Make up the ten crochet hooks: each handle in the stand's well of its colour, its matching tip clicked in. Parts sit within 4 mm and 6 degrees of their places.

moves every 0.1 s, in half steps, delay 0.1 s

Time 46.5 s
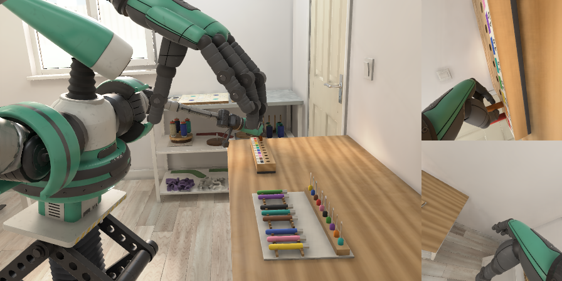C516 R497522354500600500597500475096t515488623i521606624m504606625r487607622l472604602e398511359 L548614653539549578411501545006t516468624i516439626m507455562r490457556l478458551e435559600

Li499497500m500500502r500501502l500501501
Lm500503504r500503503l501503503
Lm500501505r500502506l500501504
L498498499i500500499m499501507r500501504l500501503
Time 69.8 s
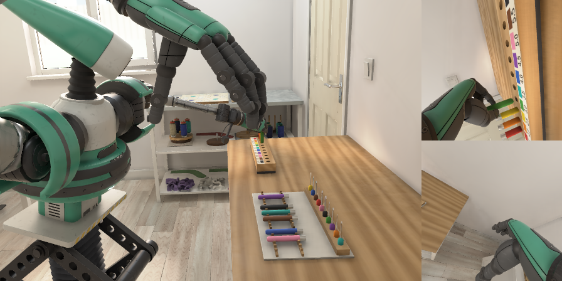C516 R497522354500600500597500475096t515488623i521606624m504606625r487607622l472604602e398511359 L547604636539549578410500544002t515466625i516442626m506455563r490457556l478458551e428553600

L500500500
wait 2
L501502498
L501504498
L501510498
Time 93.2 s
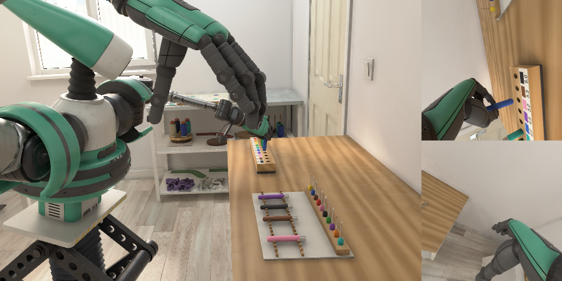C516 R497522354500600500597499475096t515488623i521606624m504606625r487607622l472604602e398511359 L546601599539559571415494552002t515466624i516442626m506455563r490458556l478458551e429548600

L502508580510490485500
L502514556508494490500
L503516533
L501516513
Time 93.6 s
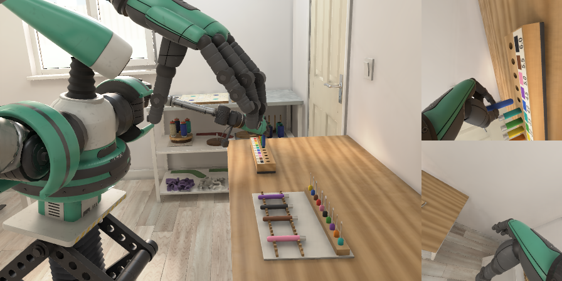C516 R497522354500600500597499475096t515488623i521606624m504606625r487607622l472604602e397511359 L547602617539549578410500545002t515466624i516442626m506455563r490458556l478458551e427552600

L499510504
L498506499
L500502500
hold
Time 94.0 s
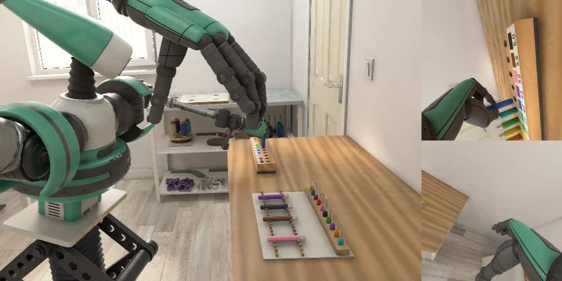C516 R497522354500600500597499475096t515488623i521606624m504606625r487607622l472604602e397511359 L547605618539548578410500545002t515466624i516442626m506455563r490458556l478458551e428552600

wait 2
L501500498498500499500
L501504498497500497500
L501510498
L500516500t502491498r500499499
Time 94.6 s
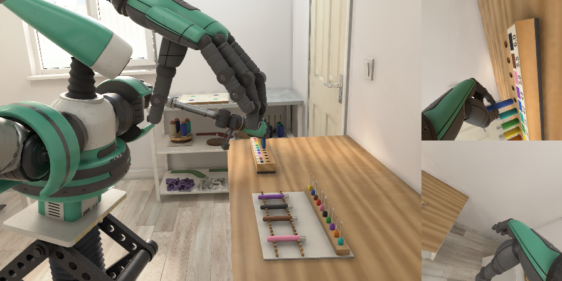C516 R497522354500600500597500475096t515488623i521606624m504606625r487607622l472604602e397511359 L547605618539549578410501544002t515466624i516442626m506455563r490458556l478458551e428553600

L500522500
L500528500
L500530500
L500526500
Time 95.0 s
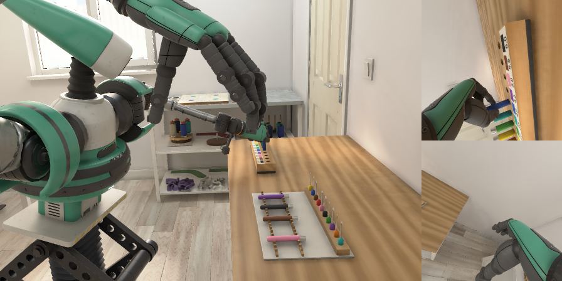C516 R497522354500600500597500475096t515488623i521606624m504606625r487607622l472604602e397511359 L547609618539549578410502544003t516466624i516442626m506455563r490457556l478458551e429554600

L500516500
hold
hold
hold
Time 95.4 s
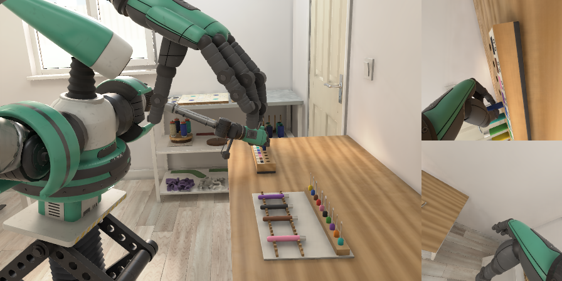C516 R497522354500600500597500475096t515488623i521606624m504606625r487607622l472604602e397511359 L547614618540549578410502544003t516466624i516442626m506455563r490457556l478458551e430555600

Lt501495499i501505499
Lt499500500i500501500
Lt500501500i500499500
Lt500502500i500499500
Lt501502500i500498500
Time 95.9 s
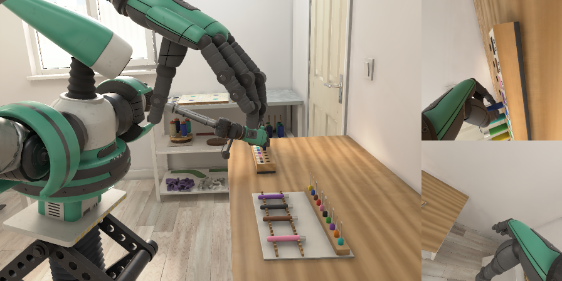C516 R497522354500600500597500475096t515488623i521606624m504606625r487607622l472604602e397511359 L547614618540549578410502544004t516467625i516441626m506455563r490457556l478458551e430555600

Lt500503500i499497500
hold
Lt499500500i499497500m500502503r500502504l500502504
Lm500501504r500501504l500501503
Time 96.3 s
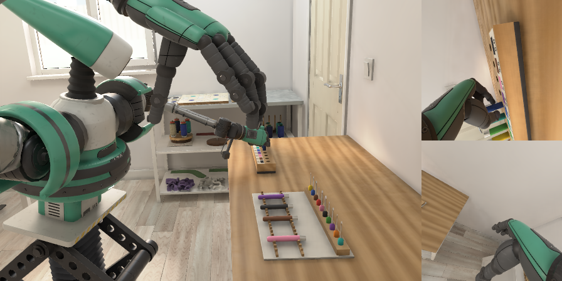C516 R497522354500600500597500475096t515488623i521606624m504606625r487607622l472604602e397511359 L547614618540549578410502544009t516471625i515439626m506455563r490457556l478458551e430555600

Li500499499m500501508r500502507l501502506
hold
Lm500500503r500500504l500500503
L496496494m500500502r500500502l500500502
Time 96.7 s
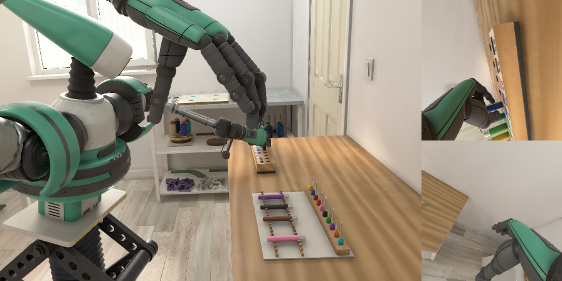C516 R497522354500600500597500475096t515488623i521606624m504606625r487607622l472604602e397511359 L547614618540549578410502544008t515470625i515437625m506457570r490460562l479461557e430555600

L492490486m500500502r500500502l500500502e485508499
L485482471e479502499
L478472451497502501500m500500502r500500502
L478468434495506509500m500500502
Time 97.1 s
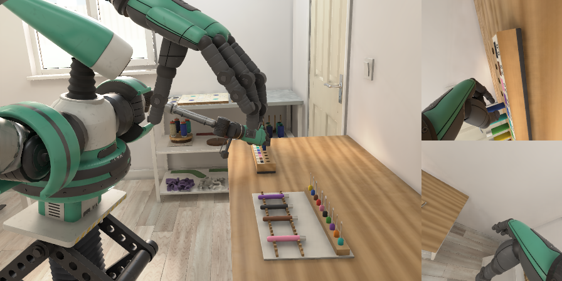C516 R497522354500600500597500475096t515488623i521606624m504606625r487607622l472604602e398511359 L546613616540549578410502544008t515470625i515437625m507457572r490459565l478461559e428556600

L482472423489512519500
L487480420484518526500
L494486425481520527500
L500490432481520529500e519476501
